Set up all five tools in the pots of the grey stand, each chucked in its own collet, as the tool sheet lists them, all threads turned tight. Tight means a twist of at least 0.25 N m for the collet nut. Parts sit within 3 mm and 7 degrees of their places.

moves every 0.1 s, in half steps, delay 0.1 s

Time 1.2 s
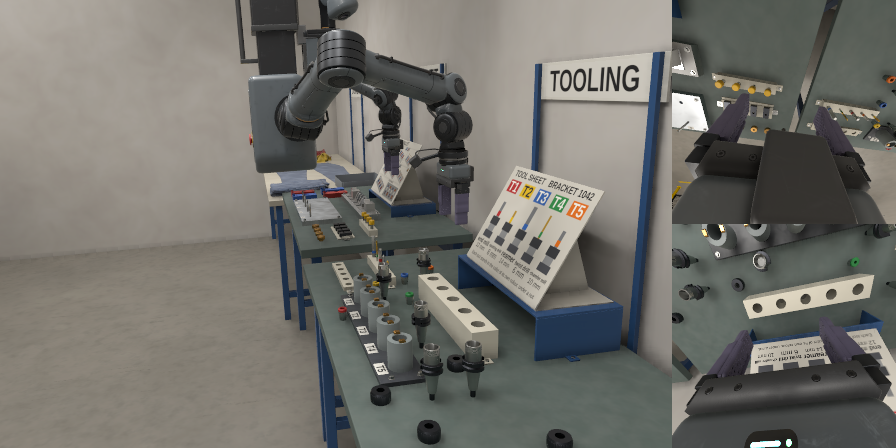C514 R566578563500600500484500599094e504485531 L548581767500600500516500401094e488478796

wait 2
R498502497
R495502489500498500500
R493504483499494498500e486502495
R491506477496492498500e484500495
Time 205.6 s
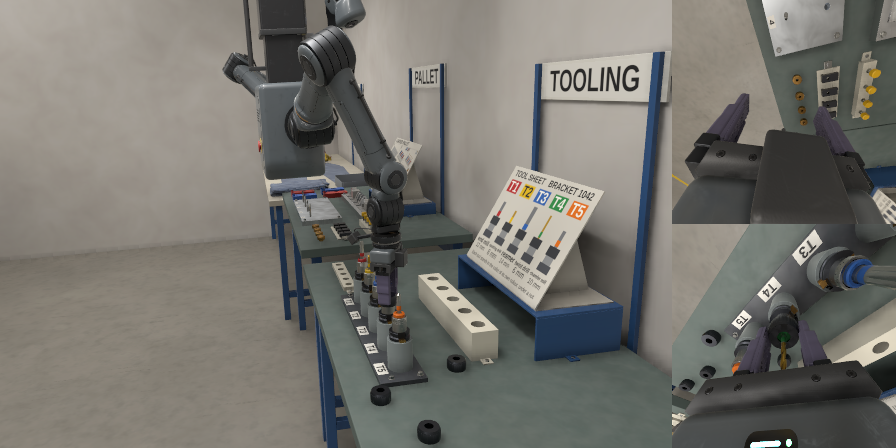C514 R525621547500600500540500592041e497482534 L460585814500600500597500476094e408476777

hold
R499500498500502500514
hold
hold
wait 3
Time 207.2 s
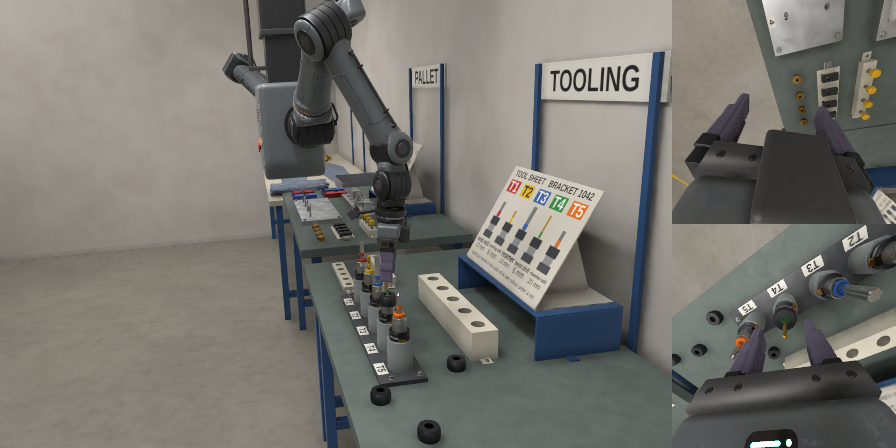C514 R525604547491600501515500599055e495468543 L460585814500600500597500476094e408475777

R502460462502466513500e476502495
R505480442499464513500e494518485
R508496432498464511500
R507508428497466512500
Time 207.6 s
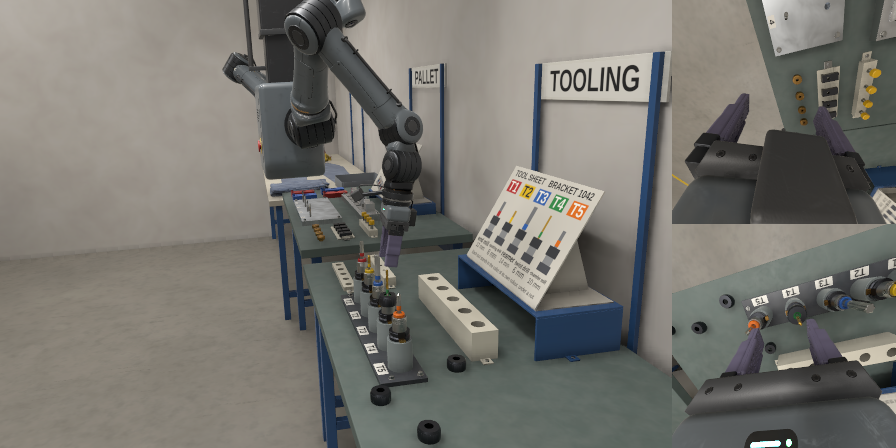C514 R525595539482598498488500599062e491467544 L459585814500600500597500476094e408475777

R506516426497466512500
R505520429495466511500
R505520429494466512500
R507524431493464510500
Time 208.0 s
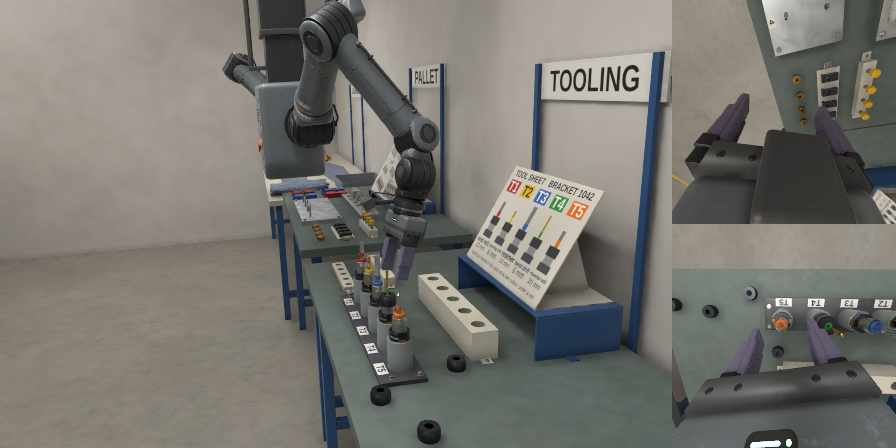C514 R527598521474596489459500591062e502472542 L460585814500600500597500476094e408475777

R507526431493464510500
R507526431491466509500
R507526431491466509500e535524497
R505526432491464509500e533526498
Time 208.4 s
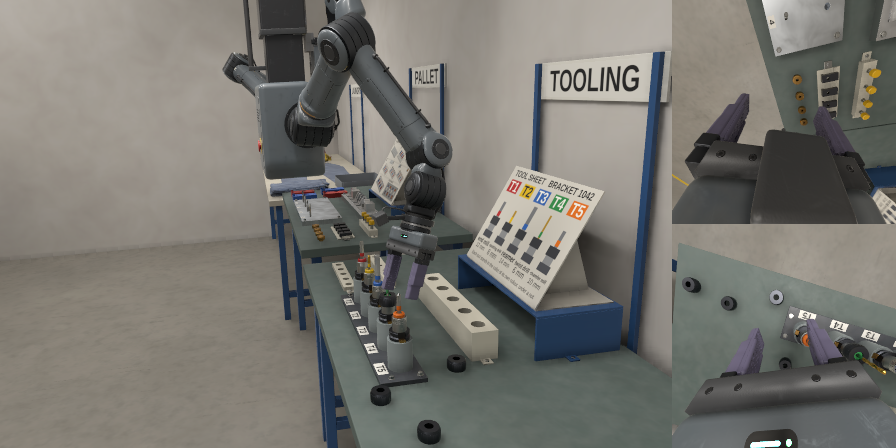C514 R528604506471593477436500577062e510478540 L460585814500600500597500476094e408475777

R508526432490464507500e525528494
R508526432490466507500e521528492
R507524431489466505500e519528491
R507526431489464505500e513530491
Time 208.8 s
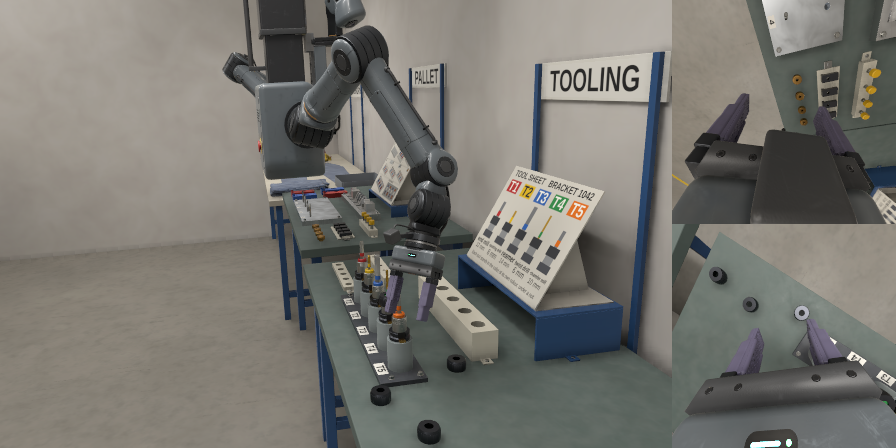C514 R529609492473590465420499560062e514483539 L459585814500600500597500476094e408475777

R507526431489464505500e510532490
R508526432488466504500e509532489
R508526432487466502500e506532488
R508526432488464501500
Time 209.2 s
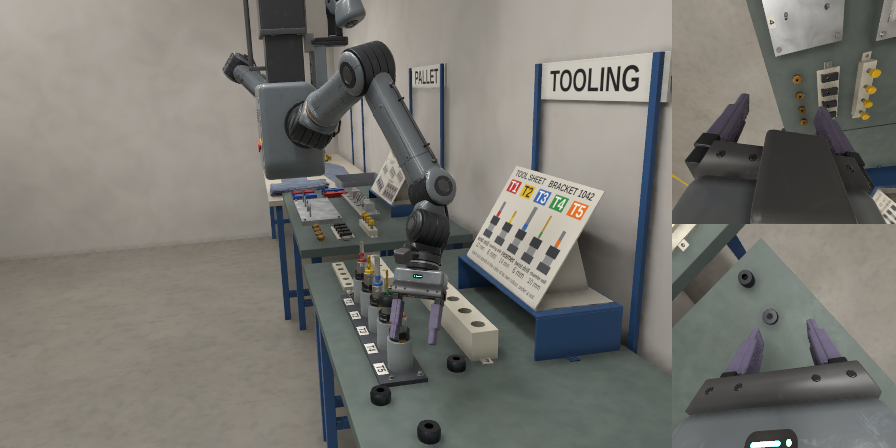C514 R531615477480585452407499536062e517490537 L459585814500600500597500476094e408475777

R507526431488464501500
R509526431488464501500
R508528432487466499500
R506528434487466499500
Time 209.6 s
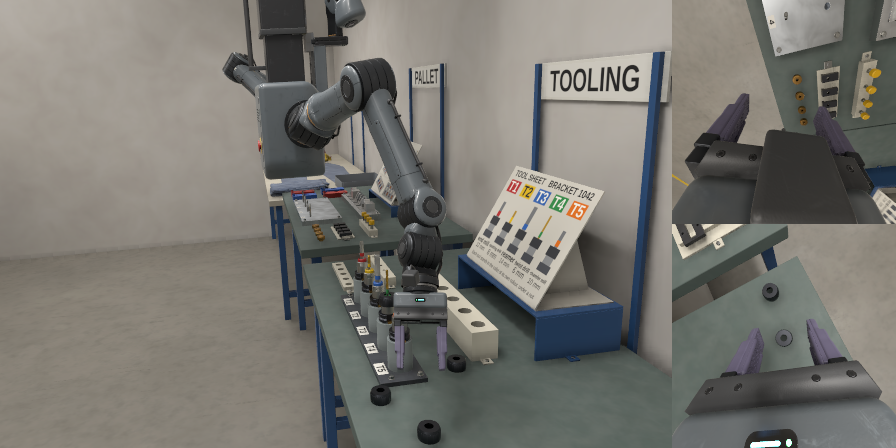C514 R533622460495580440400499507062e516501532 L460585814500600500597500476094e408475777

R507530435489464498500
R510532436488464497500
R510534436488464497500
R508536440489464495500
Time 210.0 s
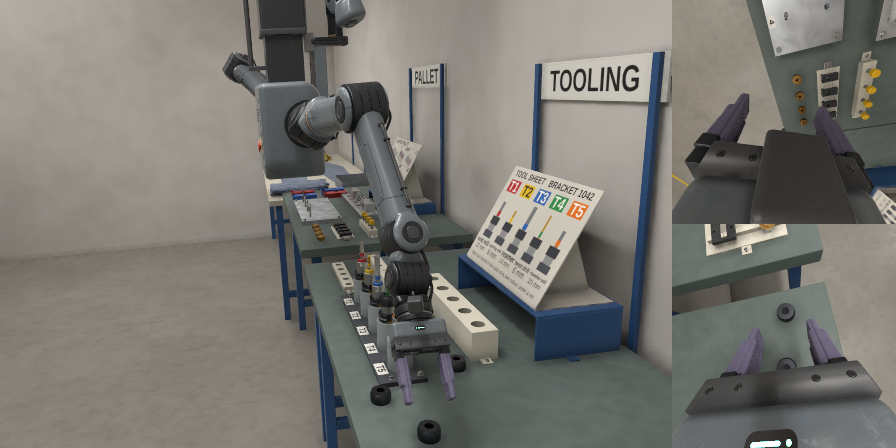C514 R534628445513574434402499480062e510514528 L460585814500600500597500476094e408475777

R508540442490464493500
R508542450490466493500
R505542459490466493500
R505534476491472494500
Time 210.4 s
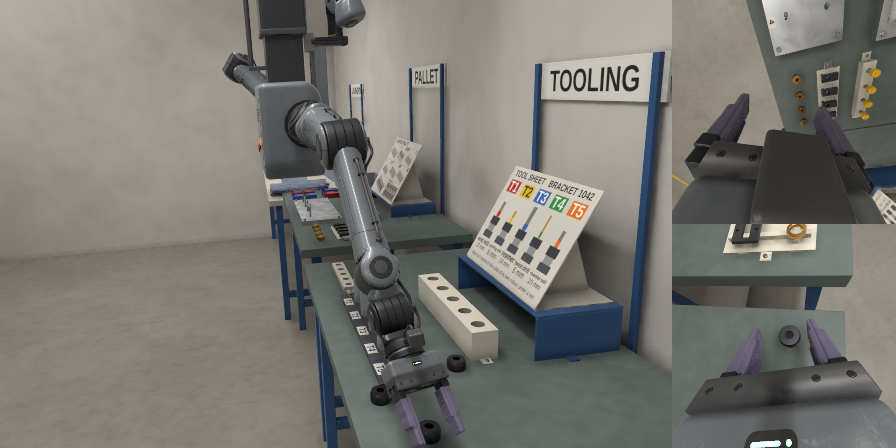C514 R536637433533568434411500455062e496535525 L459585814500600500597500476094e408475777

R502524493494482495500
R506512501496490495500
hold
R502500499
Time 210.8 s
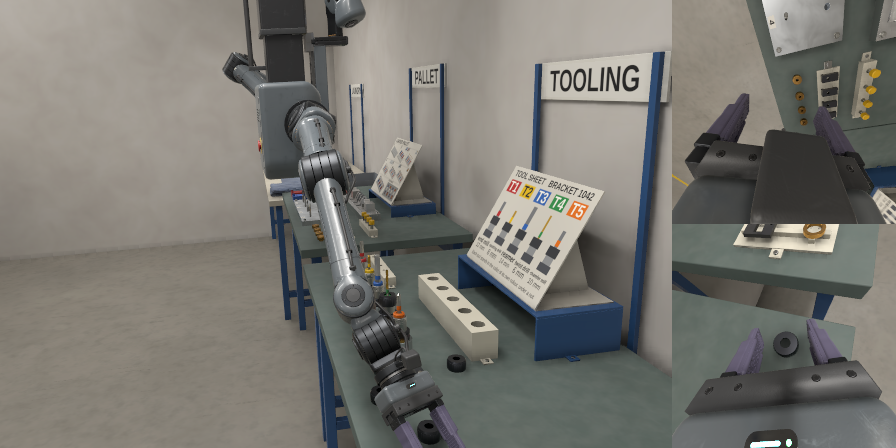C514 R536641431542564436417500445062e492542526 L460585814500600500597500476094e408475777

hold
hold
hold
R500516503
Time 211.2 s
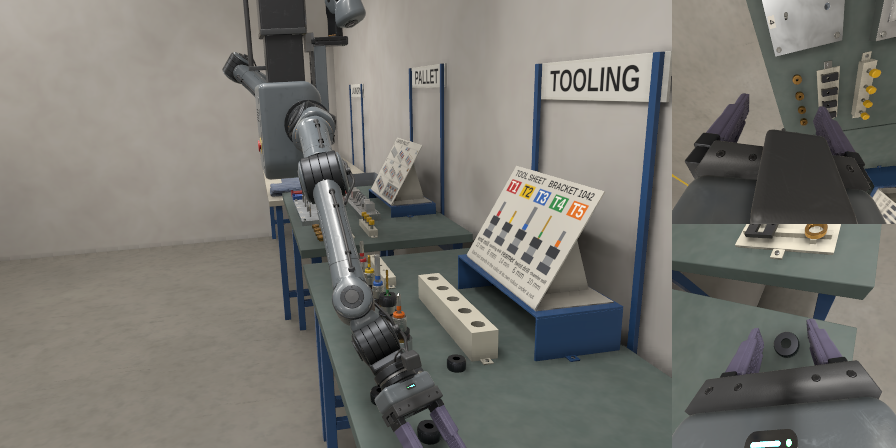C514 R536641431542564436417500445062e492543526 L460585814500600500597500476094e408475777

R500530503
R501538504
R501536502
R500526500
